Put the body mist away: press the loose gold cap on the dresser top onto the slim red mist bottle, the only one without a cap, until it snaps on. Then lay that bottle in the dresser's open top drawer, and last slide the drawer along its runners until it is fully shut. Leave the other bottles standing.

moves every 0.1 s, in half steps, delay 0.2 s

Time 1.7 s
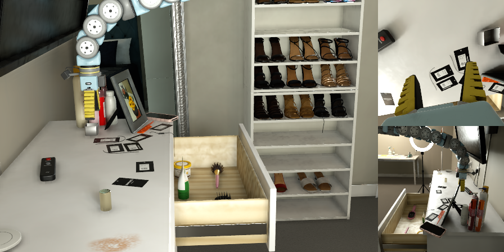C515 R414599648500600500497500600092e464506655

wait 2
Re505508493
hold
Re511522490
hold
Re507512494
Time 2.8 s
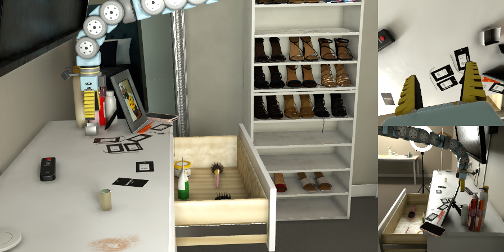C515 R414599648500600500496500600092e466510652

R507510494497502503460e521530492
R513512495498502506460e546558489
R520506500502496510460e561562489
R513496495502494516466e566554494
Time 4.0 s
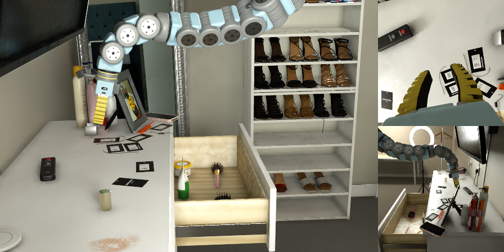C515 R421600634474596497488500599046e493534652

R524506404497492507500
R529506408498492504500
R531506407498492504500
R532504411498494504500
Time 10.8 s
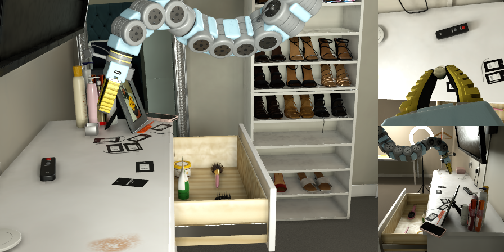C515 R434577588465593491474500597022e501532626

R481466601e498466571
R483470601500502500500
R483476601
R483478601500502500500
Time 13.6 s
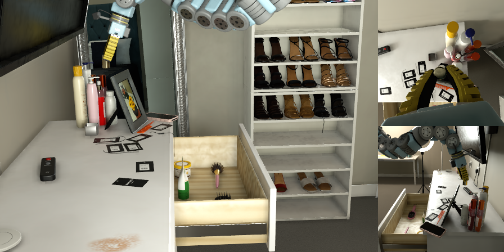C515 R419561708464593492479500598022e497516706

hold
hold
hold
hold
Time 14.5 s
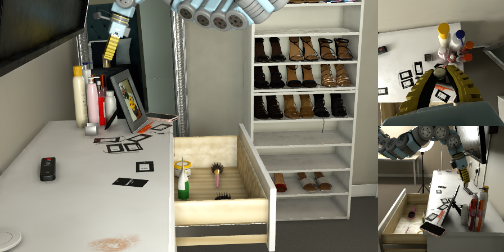C515 R418561712464593492479500598022e496516711

R469516526
R478516521
R489512510
hold
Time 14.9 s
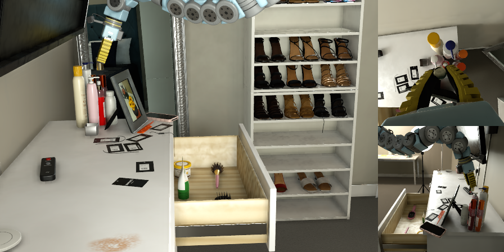C515 R410565720464593491479501598022e487513708

hold
hold
hold
hold
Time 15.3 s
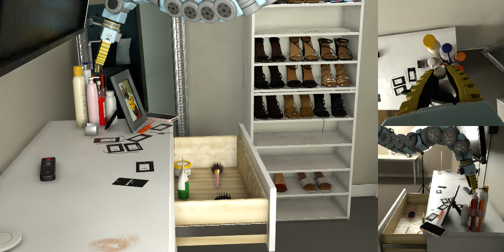C515 R409567721464593492479500598022e486513708

R498498499
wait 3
R500502500
R500508500501498498500
R500512500
R500510500502498501500
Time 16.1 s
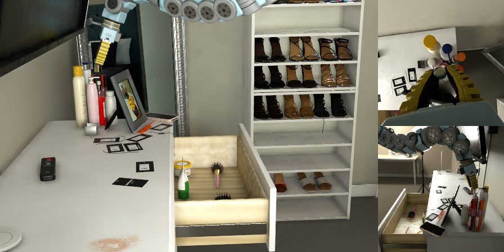C515 R409567721464593492479500598022e486513707

R503512499502496501500
R500512500500496500500
R498510499500494500500
R500510500500492500500
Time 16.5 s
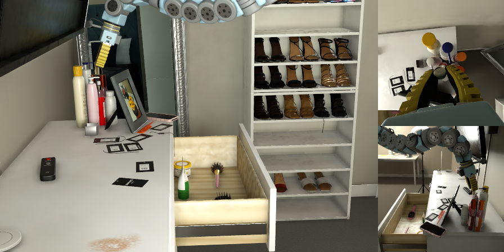C515 R409569721464593492477499597022e486515707

R500512500500492500500
R500510500500490500500
R500508500500490500500
R500510500500490500500
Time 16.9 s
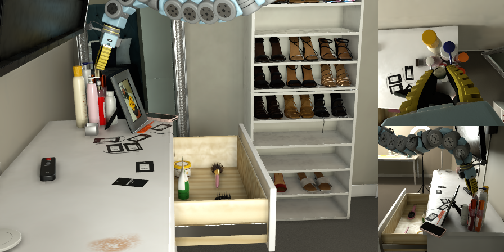C515 R408572721465593490472499596022e485515708

R498510499500488500500
R502512501500486500500
R503512503500486500500
R502512501498486499500
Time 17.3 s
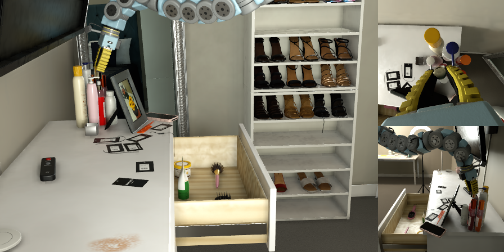C515 R408573720465593487464499593022e484516709

R498508499498484499500
R498508499500482500500
R499506502502482501500
R500506500500482500500
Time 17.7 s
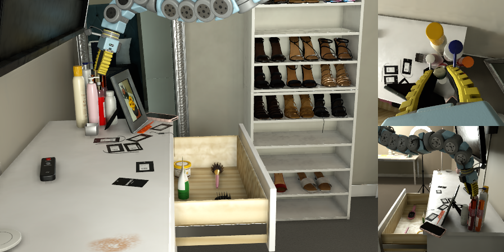C515 R408576721468593483453500588022e483516711

R499504502500482500500
R500504500500482500500
R502506501500484500500
R499506502500486500500
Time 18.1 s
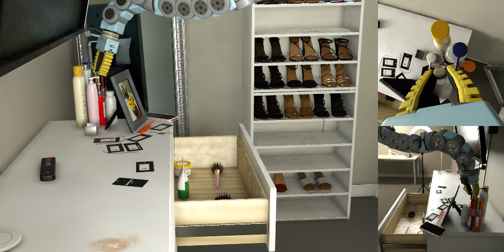C515 R408577721470593479441499581022e480514713

R498506499500488500500
R500504500500490500500
R502508501
R500510500
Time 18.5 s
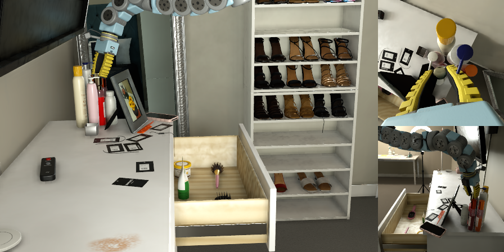C515 R408579721472593476433499574022e478513714

R500510500
R500512500
R501516498
R503520499
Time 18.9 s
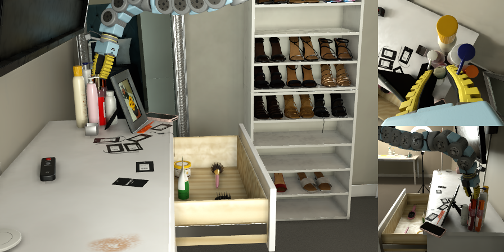C515 R408580721473593475431499572022e478512715

R505524498
R505524498
R501514498
R503514499
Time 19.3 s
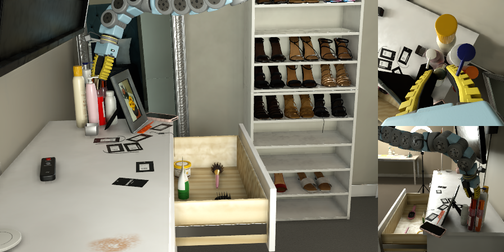C515 R408583721473593475431500572022e477513715

R505518498
R504520500
R507524499
R508524497
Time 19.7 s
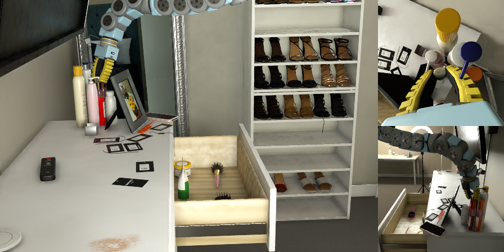C515 R408584721473593475431499572022e477514715

R510524498
hold
hold
R509514499
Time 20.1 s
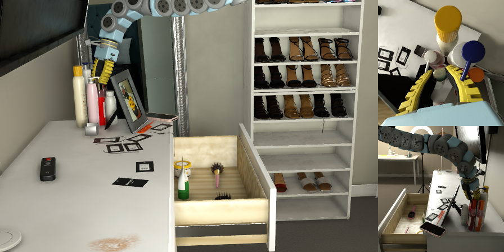C515 R407585721472593475431499572021e477515715

R508502501
R508488501
R502472501
R497462503
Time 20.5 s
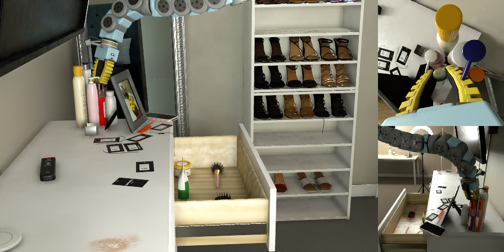C515 R408585721473593475431499572021e478515715

R497470503500508500500
R500484500501516498500
R499488497500522500500e510502482
R500488500500524500500e513504484
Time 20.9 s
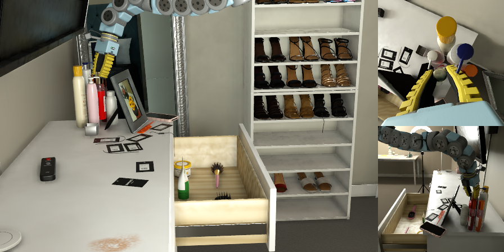C515 R408579721472593476433499574021e479513715

R501490498500524500500
R501492498500522500500
R501492498500524500500
R500488500500524500500
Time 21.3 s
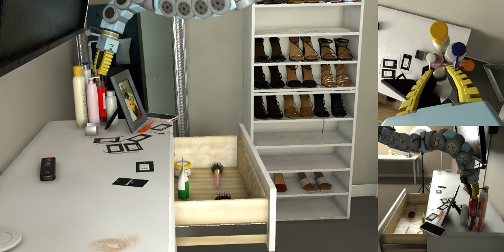C515 R408576721469593481447499585021e481514711

R500482500500522500500
R498480499500520500500
R498480499500520500500
R501478498500520500500
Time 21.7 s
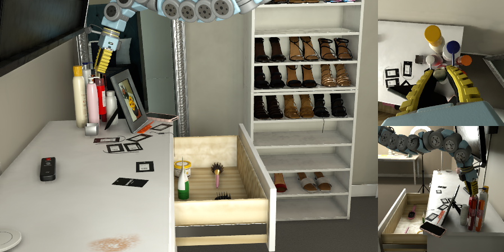C515 R408574721466593487463500593021e484515709

R501460498500514500500
R498440499
R494424499
R497424501
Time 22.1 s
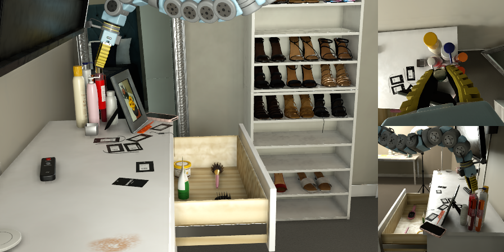C515 R409569720465593491475499597021e485513707

R499438502
R497454501
R498474499
hold
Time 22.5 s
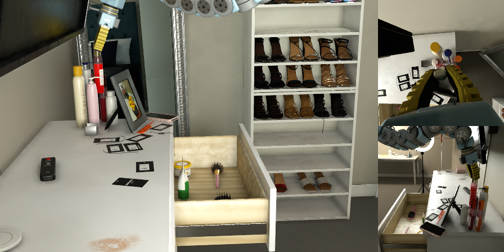C515 R408552720464593492476499597021e484504708

R500500500
hold
hold
hold
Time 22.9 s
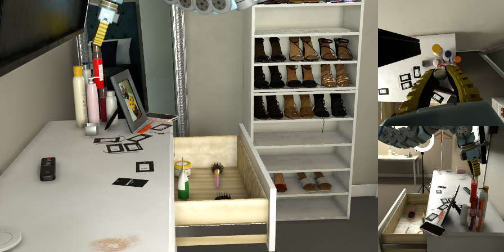C515 R408549720464593491476500597021e483502708

R518496493501496498500
R537494481502490494500
R542500457502482494500e530512502
R536506433501476494500
R513516414500474500500
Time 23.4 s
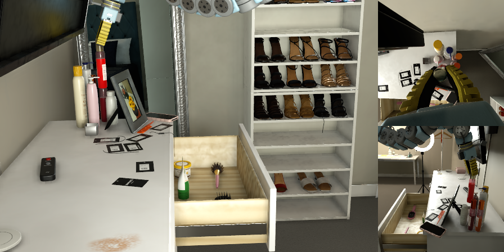C515 R412548718466594492472499596021e486504709

R486518405498472506500
R484526400497472507500
R495526400497472507500
R521526407498474504500
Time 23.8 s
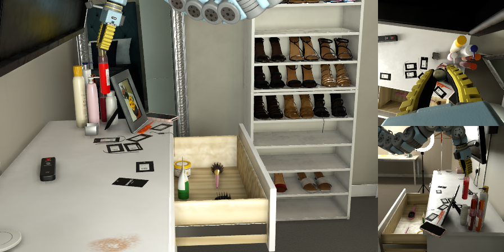C515 R415552701469594486455498589021e489509705

R543526414498474499500e528526490
R565526426498474495500e538520503
R578524436499476493500
R585526443499476491500
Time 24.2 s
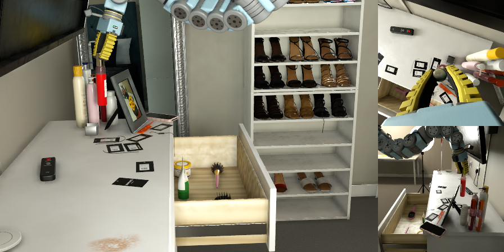C515 R419558680470593479438497578021e492516700

R586524446499476491500e539512515
R589524449500478489500e538506514
R591528454501478487500
R591528456501478487500
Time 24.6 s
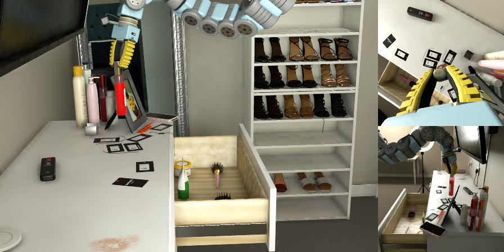C515 R437563666478594475425500566021e501521703

R593530457501478487500e530514502
R593532457502478490500e534508502
R590536458502478490500e534514497
R589544460502478490500e530524491
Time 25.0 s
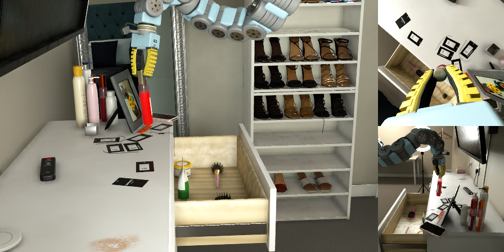C515 R457569656489596473415505553021e508524705

R583550464504480491500
R580560467505480493500
R574566469504478495500
R565572471503478497500
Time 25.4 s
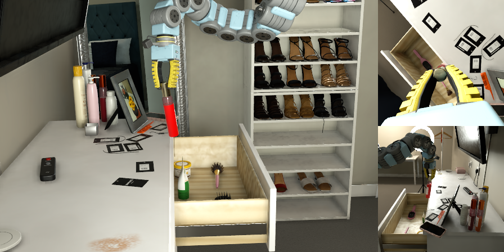C515 R476579647499597475408509539021e515529703

R558580473505478498500
R548586479506478501500
R540592489507478505500
R526594496509478508500e536554476
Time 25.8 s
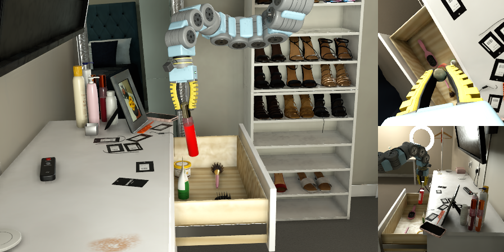C515 R491596640505598479403510524021e522539699

R519598502511478509500
R513592499510478511500
R506580501512480512500
R501554487518488508500
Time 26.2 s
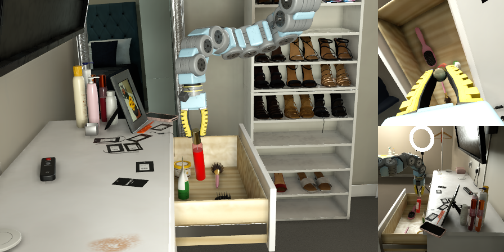C515 R498615639505599485401506509021e529550693

R499530471524496504500e478508434
R498520458527500503500e474506415
R499520456528500501500e479514402
R501522446528500501500e487518390
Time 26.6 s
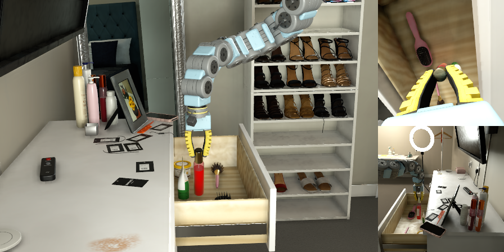C515 R499631636500600500400500497021e529555683

R499528441527500503500e493518379
R503536438519500502500
R503544438
R503558438
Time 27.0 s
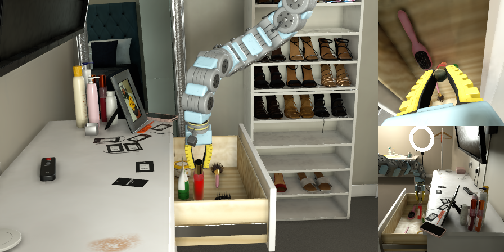C515 R499637625500598521400500497021e526559660

R502566444
R501564452
R501562463
R501554472497500503500
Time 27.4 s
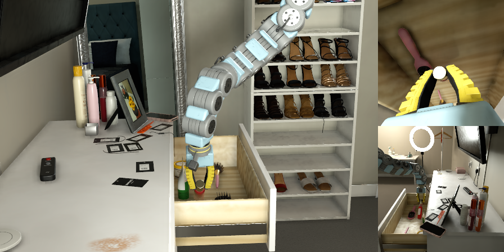C515 R500648613500597526400501497022e529564639

R500546480
R497540488e507504457
R498534488e501502461
R499532493e494496458
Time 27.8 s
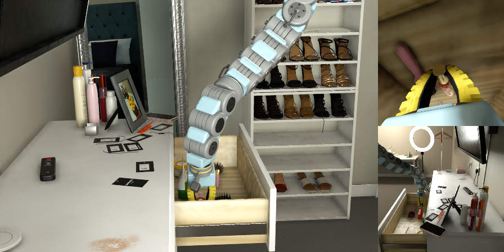C515 R500662606499597526400500497023e533566622

R500530496e485494463
R498518495e485496480
R497506497e491500496
Re497500501
